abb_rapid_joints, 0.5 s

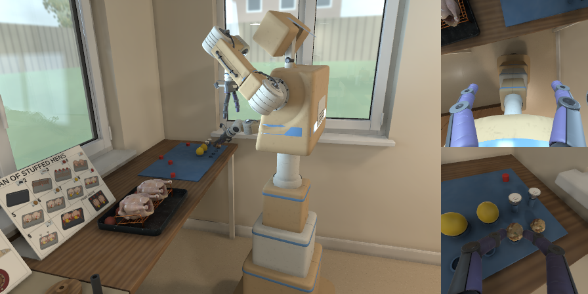R joints 18 19 -8 73 1 -41 117, 575 -431 58, 74 -22 -64, -29 -96 0, 26, tips 0 -21 146, 0 22 147. L joints 131 -12 -94 89 -77 39 -76, 283 -21 373, 0 0 -100, 0 -100 0, 126, tips 0 75 146, 0 -74 147. Torso joints 587. Base. Camera -271 1221 659, 42 -85 -32, -90 -44 -3
T_ROB_R: MoveAbsJ [17.7,19.2,-7.8,72.5,0.8,-41.4,117.3], vmax, fine, tool0;
T_ROB_R: g_MoveTo 26.2;
T_ROB_R: Set_thumb [0.0,-21.2,146.0];
T_ROB_R: Set_index [0.0,21.6,146.5];
T_ROB_L: MoveAbsJ [130.8,-12.1,-93.5,89.0,-77.2,39.5,-75.6], vmax, fine, tool0;
T_ROB_L: g_MoveTo 126.1;
T_ROB_L: Set_thumb [0.0,74.6,146.0];
T_ROB_L: Set_index [0.0,-74.0,146.6];
Set_torso [587.0];
Set_base [0.0,0.0,0.0];

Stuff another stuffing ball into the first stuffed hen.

T_ROB_R: MoveAbsJ [9.2,19.2,-10.5,88.9,-0.9,-37.4,115.5], vmax, fine, tool0;
T_ROB_R: g_MoveTo 11.4;
T_ROB_R: Set_thumb [0.0,-13.0,143.4];
T_ROB_R: Set_index [0.0,11.7,143.6];
T_ROB_L: MoveAbsJ [130.8,-12.1,-93.6,89.0,-77.1,39.4,-75.6], vmax, fine, tool0;
Set_base [0.0,-0.2,0.0];
